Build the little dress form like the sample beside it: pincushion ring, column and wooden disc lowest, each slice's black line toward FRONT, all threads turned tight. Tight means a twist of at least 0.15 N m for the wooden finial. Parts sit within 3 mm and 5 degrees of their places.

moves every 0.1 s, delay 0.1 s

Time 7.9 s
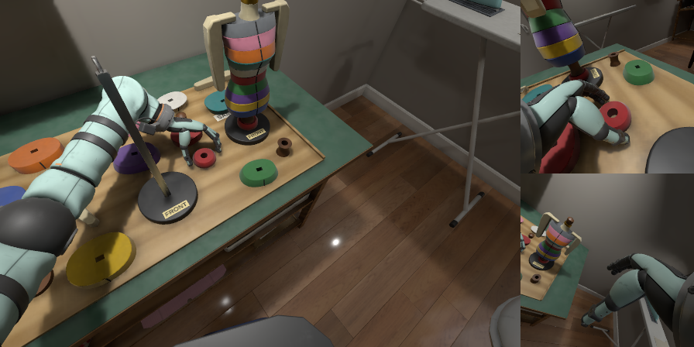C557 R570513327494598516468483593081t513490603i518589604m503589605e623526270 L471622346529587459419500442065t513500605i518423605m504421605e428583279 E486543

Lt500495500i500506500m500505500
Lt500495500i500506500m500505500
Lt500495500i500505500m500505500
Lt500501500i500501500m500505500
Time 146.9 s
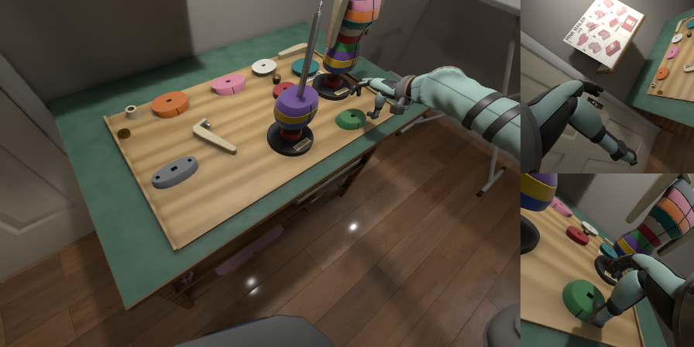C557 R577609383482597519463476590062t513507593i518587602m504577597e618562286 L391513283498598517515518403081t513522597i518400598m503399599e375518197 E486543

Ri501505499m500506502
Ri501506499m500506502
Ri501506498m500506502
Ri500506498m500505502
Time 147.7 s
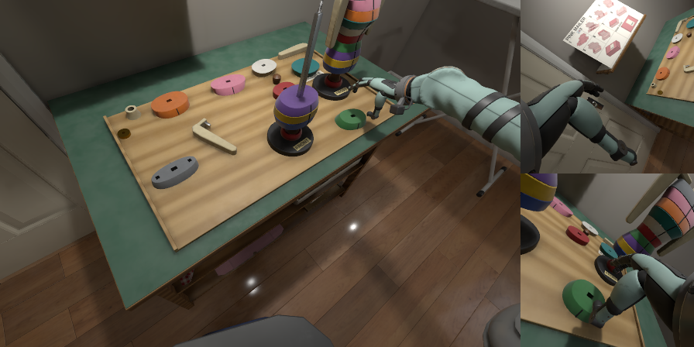C557 R577609383482597519463476590076t513507593i519600599m504591602e618562286 L391513283498598517515518403081t513522597i518400598m503399599e375518197 E486543

R500520499m500506500
R499524499m500506500
R500522499m500505500
R500518499501501500500
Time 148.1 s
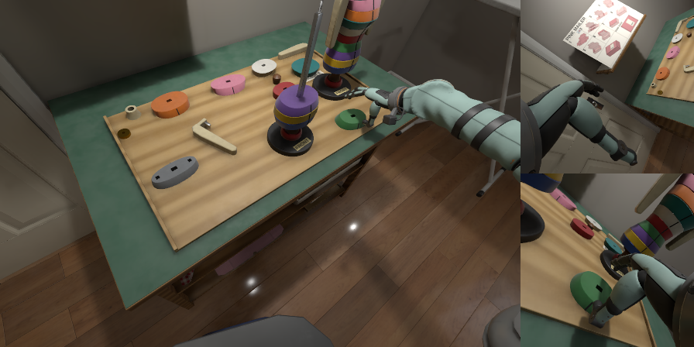C557 R577618383483597519463476590081t513507593i519601598m504601603e616567286 L391513283498598517515518403081t513522597i518400598m503399599e375518197 E486543

R500514499
R500510499
R500505499
hold
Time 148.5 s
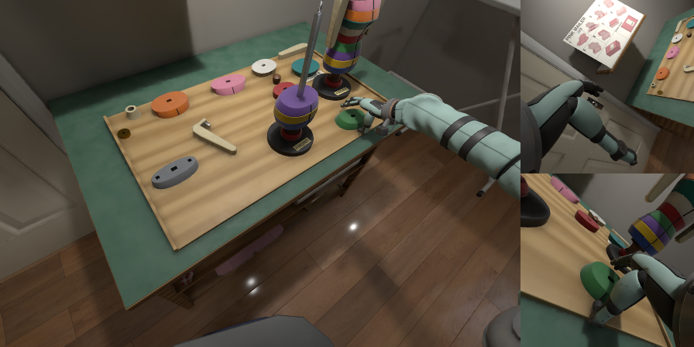C557 R577625383483597520464475590081t513507593i519601599m504604603e615571286 L391513283498598517515518403081t513522597i518400598m503399599e375518197 E486543

hold
hold
Ri499494503m500492502
Ri499486506m499484504
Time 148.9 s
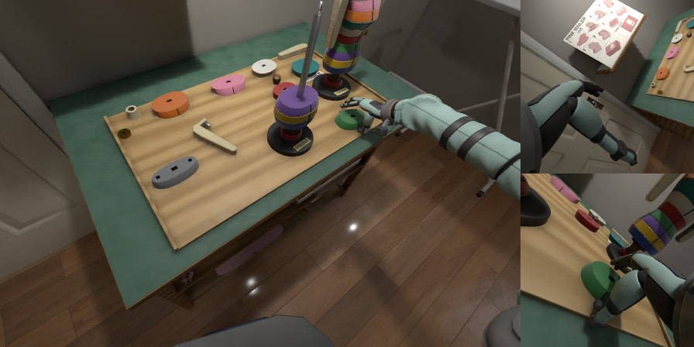C557 R577625384483597519464476590081t513507592i519601599m504604603e615572287 L390513284498598518515518403081t513522597i518400598m503399599e375519198 E486543

Ri499482507m499480505
Ri500481506m499480503
Ri501481504m500480501
Ri501480503m500480500
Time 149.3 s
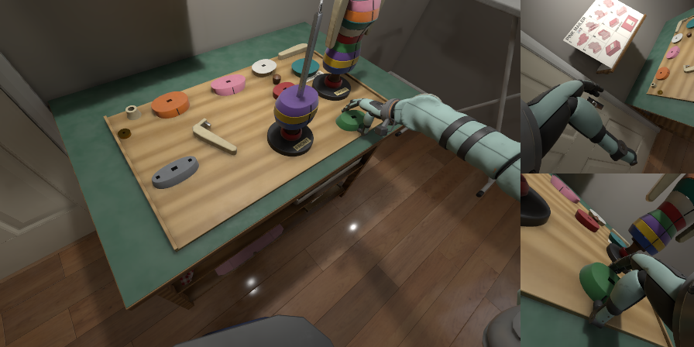C557 R577625384483597519464476590066t513506592i518585605m503585607e615572287 L390513284498598518515518403081t513522597i518400598m503399599e375519198 E486543

Ri502480502m500480499
Ri501480501m500480498
Ri500480501m499481498
Rm499481498
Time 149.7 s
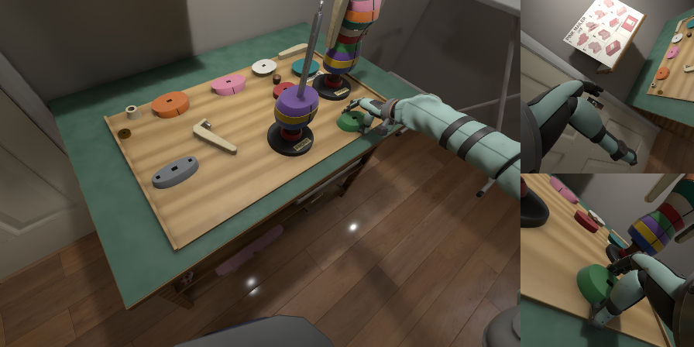C557 R577624384483596520464475590063t513503593i521578607m503579608e615572287 L390513283498598518515518403081t513522597i518400598m503399599e375519197 E486543

Ri499482501m499481498
hold
R501502498
R501492498
R501479498
R501463499
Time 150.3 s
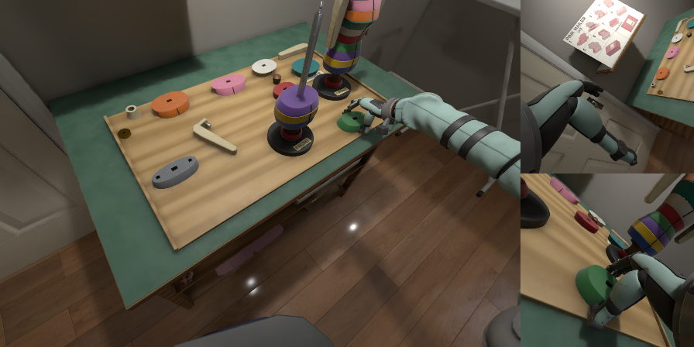C557 R577623383483597519463476590062t514501594i520576608m501576608e615571286 L390513283498598517515518403081t513522597i518400598m503399599e375518197 E486543

R502452499
R502444499
R501440499
R499439499
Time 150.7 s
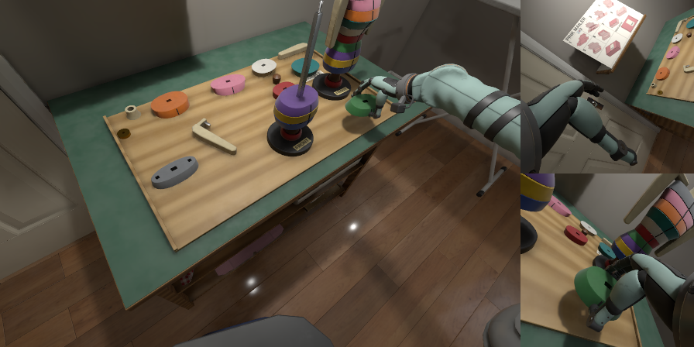C557 R578604384483597520464475590062t514500594i520575608m501575608e618560285 L391513283498598518515518403081t513522597i518400598m503399599e375518197 E486543

R496440498499499500500
R492440496499498500500e497475505
R488440494500497500500e496476505
R483442492500496500500
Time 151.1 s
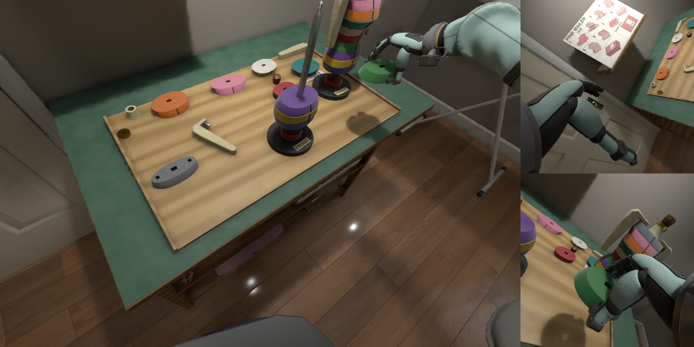C557 R576578383483597519462476590062t514500594i520575608m501575608e619548286 L391513283498598517515518403081t513522597i518400598m503399599e375518197 E486543

R479444491500494500500
R475446489500492501500
R471448488500492501500
R467452486500492500500
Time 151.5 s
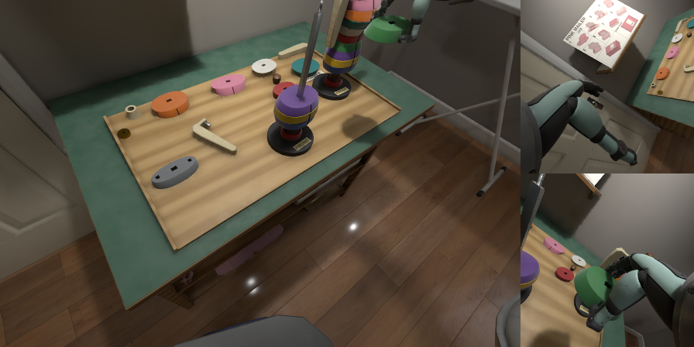C557 R569557380482597517456476587062t514500594i520575608m501575608e616541289 L391513283498598517515518403081t513522597i518400598m503399599e375518197 E486543

R463455485500491500500
R459459483500490500500
R456465482500490500500
R454474482500491501500
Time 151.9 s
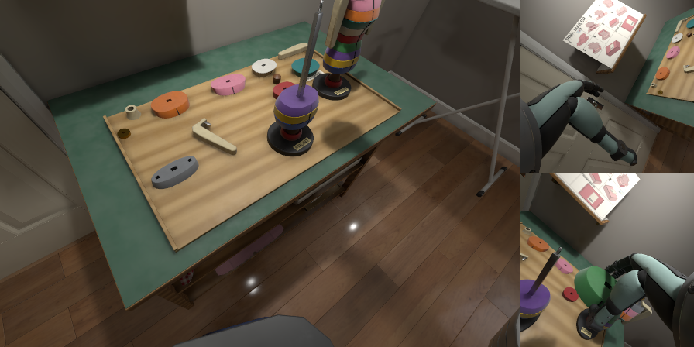C557 R553536374480597515445476580062t514500594i520575608m501575608e608535296 L391513283498598517515518403081t513522597i518400598m503399599e375518197 E486543

R454484482500491501500
R464500485500494500500
R476515489500497501500
R489519494500499501500
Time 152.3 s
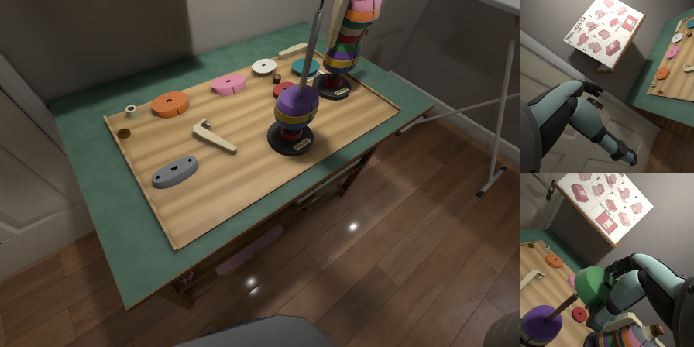C557 R534528367478597512435477572062t514500594i520575608m501575608e601533302 L391513283498598517515518403081t513522597i518400598m503399599e376518197 E486543

R498515498
R501508499
hold
hold
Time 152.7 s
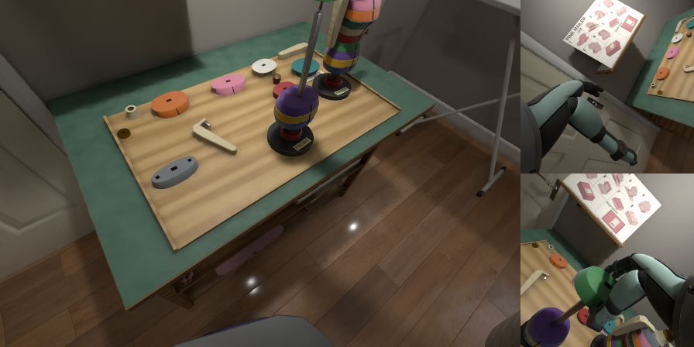C557 R529535365478597511434476571062t514500594i520575608m501575608e602536302 L391513283498598517515518403081t513522597i518400598m503399599e375518197 E486543

hold
R498501501501499501500
R497503502502498502500
R498506502502498502500
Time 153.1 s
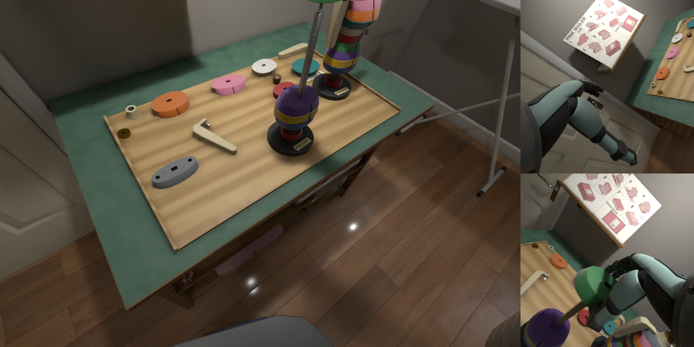C557 R528536365477596512433475570062t514500594i520575608m501575608e602537302 L391513283498598518515518403081t513522597i518400598m503399599e375518197 E486543

R500508501
R501509499
R501508498
R500504498
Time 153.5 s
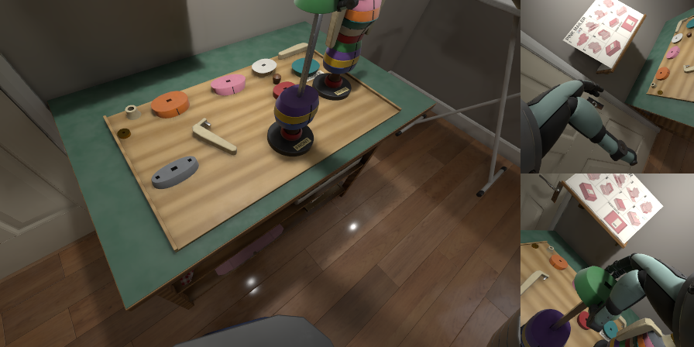C557 R528540366475596513433473569062t514500594i520575608m501575608e603539302 L391513283498598517515518403081t513522597i518400598m503399599e375518197 E486543

R500500499
hold
hold
R501503499
R501508499500500501500
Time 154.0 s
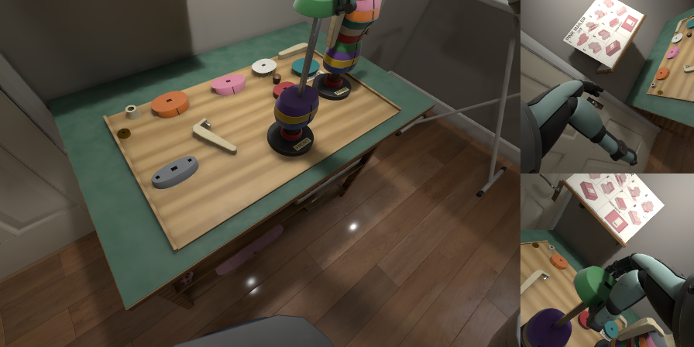C557 R528541366475596513433473569062t514500594i520575608m501575608e603540302 L391513283498598517515518403081t513522597i518400598m503399599e375518197 E486543

R501511499
R501512499
R501512500498500502500
R501511500496499504500
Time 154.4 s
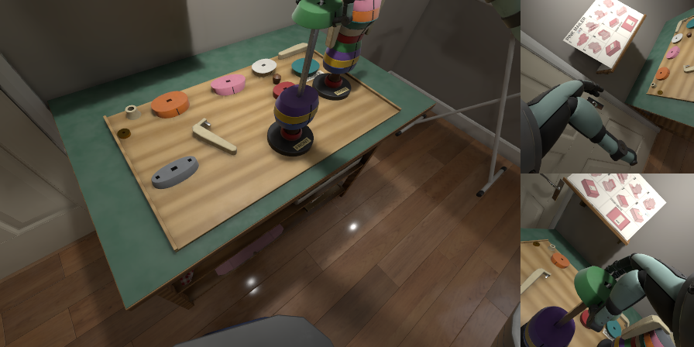C557 R528546366474596513433473569062t514500594i520574608m501575608e604542301 L391513283498598517515518403081t513522597i518400598m503399599e375518197 E486543

R501507500493499507500
R502503500491499509500
R502502500490499510500
R502503500490499510500
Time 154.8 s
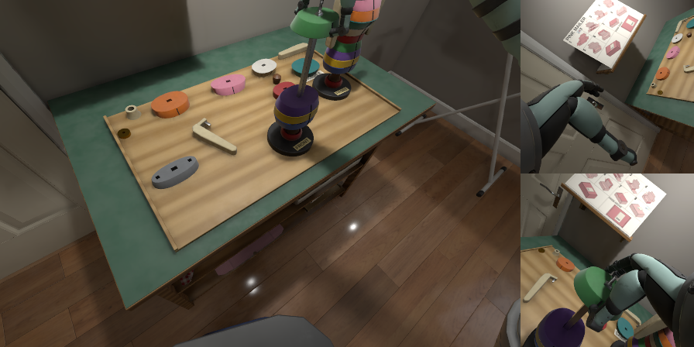C557 R528550366465594503435473571062t514500594i521574608m501575608e605546300 L391513283498598518515518403081t513522597i518400598m503399599e375518197 E486543

R502504501490499511500
R502507501490499511500
R501510500491499509500
R501515500493499508500
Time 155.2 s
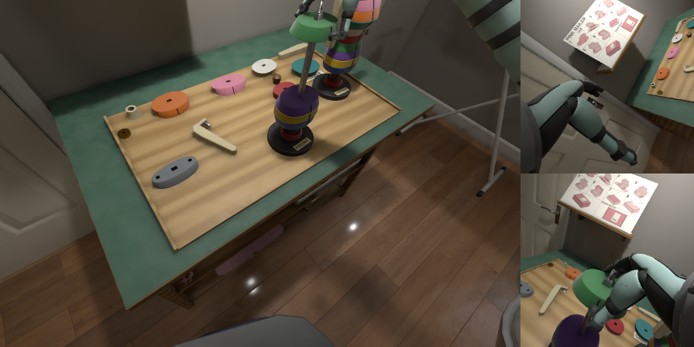C557 R528551366452587490438474574062t514500594i521573608m500575608e605550301 L391513283498598518515518403081t513522597i518400598m503399599e375518197 E486543

R501529500495500505500
R500543499
R500549499
R500548500e501523494
